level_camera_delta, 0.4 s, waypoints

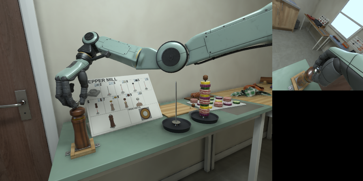R -235 123 485, 0 100 0, -59 0 -81, 19, tips 20 35 149, 31 72 151, 8 74 150, -13 48 79. Base. Camera 325, -1 19 98, 100 6 0

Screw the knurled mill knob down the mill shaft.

R500500500500500500483t501511497i499492498m499494498r500501497
